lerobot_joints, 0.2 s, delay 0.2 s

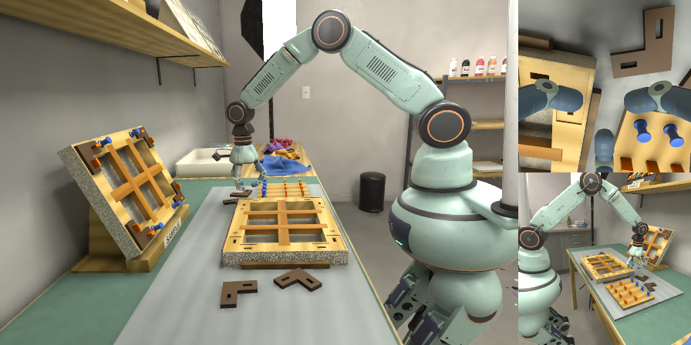R joints 15 36 90 3 48 92, 521 -142 82, -1 0 -100, -32 -95 0, 38, tips 0 -28 132, 23 13 132, -23 13 132. Torso joints 288. Base. Camera 418 848 398, 5 -97 -26, -100 -5 -4
{"j1.pos": 14.9, "j2.pos": 36.5, "j3.pos": 89.7, "j4.pos": 2.5, "j5.pos": 47.7, "j6.pos": 92.4, "grip.pos": 27, "thumb_x.pos": 0.0, "thumb_y.pos": -28.4, "thumb_z.pos": 132.3, "index_x.pos": 22.9, "index_y.pos": 13.2, "index_z.pos": 131.7, "middle_x.pos": -23.0, "middle_y.pos": 13.0, "middle_z.pos": 131.7, "t1.pos": 288.3, "forward.pos": 0.0, "left.pos": 0.0, "turn_left.pos": 0.0}

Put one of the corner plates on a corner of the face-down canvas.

{"j1.pos": 17.5, "j2.pos": 41.9, "j3.pos": 81.6, "j4.pos": 2.8, "j5.pos": 50.0, "j6.pos": 93.5, "grip.pos": 30, "thumb_x.pos": 0.0, "thumb_y.pos": -29.3, "thumb_z.pos": 132.6, "index_x.pos": 25.5, "index_y.pos": 14.9, "index_z.pos": 132.3, "middle_x.pos": -25.4, "middle_y.pos": 14.3, "middle_z.pos": 132.5, "t1.pos": 288.3, "forward.pos": -0.1, "left.pos": -0.1, "turn_left.pos": 0.0}
